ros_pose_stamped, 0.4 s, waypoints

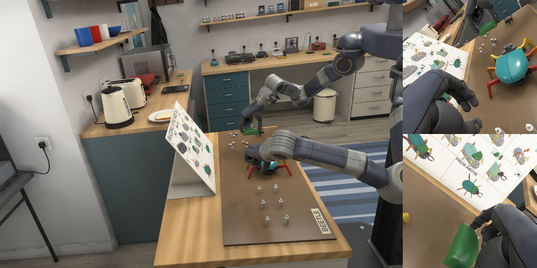R 518 -167 931, 1 0 -100, 100 0 1, 43, tips 15 8 124, 15 87 125, 6 45 62, -10 43 56, -22 42 51. L 530 177 941, 9 -24 -97, -33 91 -26, 16, tips 15 -31 124, 23 -62 125, 6 -62 125, -10 -40 66, -21 -39 60. Base. Camera 643 1006 1480, 8 -90 -42, -99 -4 -12
right_pose: {position: {x: 0.5178, y: -0.1667, z: 0.9312}, orientation: {x: 0.707, y: 0.707, z: 0.002, w: 0.003}}
right_gripper: {position: 0.0426}
right_thumb: {thumb_x: 0.0149, thumb_y: 0.0083, thumb_z: 0.1243}
right_index: {index_x: 0.0153, index_y: 0.0869, index_z: 0.1254}
right_middle: {middle_x: 0.0061, middle_y: 0.0448, middle_z: 0.0622}
right_ring: {ring_x: -0.0100, ring_y: 0.0432, ring_z: 0.0557}
right_little: {little_x: -0.0217, little_y: 0.0415, little_z: 0.0508}
left_pose: {position: {x: 0.5296, y: 0.1767, z: 0.9407}, orientation: {x: -0.174, y: 0.976, z: -0.129, w: 0.024}}
left_gripper: {position: 0.0161}
left_thumb: {thumb_x: 0.0152, thumb_y: -0.0310, thumb_z: 0.1244}
left_index: {index_x: 0.0235, index_y: -0.0622, index_z: 0.1252}
left_middle: {middle_x: 0.0062, middle_y: -0.0621, middle_z: 0.1250}
left_ring: {ring_x: -0.0096, ring_y: -0.0405, ring_z: 0.0664}
left_little: {little_x: -0.0214, little_y: -0.0389, little_z: 0.0595}
base: {forward: 0.0000, left: 0.0000, turn_left: 0.000}

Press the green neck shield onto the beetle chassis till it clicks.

right_pose: {position: {x: 0.4810, y: -0.0778, z: 0.9369}, orientation: {x: 0.705, y: 0.710, z: 0.001, w: 0.002}}
right_gripper: {position: 0.0274}
right_thumb: {thumb_x: 0.0183, thumb_y: 0.0487, thumb_z: 0.1152}
right_index: {index_x: 0.0190, index_y: 0.0466, index_z: 0.1165}
right_middle: {middle_x: 0.0060, middle_y: 0.0448, middle_z: 0.0622}
right_ring: {ring_x: -0.0101, ring_y: 0.0435, ring_z: 0.0554}
right_little: {little_x: -0.0210, little_y: 0.0407, little_z: 0.0515}
left_pose: {position: {x: 0.5304, y: 0.1773, z: 0.9403}, orientation: {x: -0.177, y: 0.976, z: -0.127, w: 0.027}}
left_gripper: {position: 0.0166}
left_thumb: {thumb_x: 0.0153, thumb_y: -0.0309, thumb_z: 0.1238}
left_index: {index_x: 0.0235, index_y: -0.0621, index_z: 0.1252}
left_middle: {middle_x: 0.0060, middle_y: -0.0629, middle_z: 0.1256}
left_ring: {ring_x: -0.0096, ring_y: -0.0406, ring_z: 0.0664}
left_little: {little_x: -0.0207, little_y: -0.0386, little_z: 0.0597}
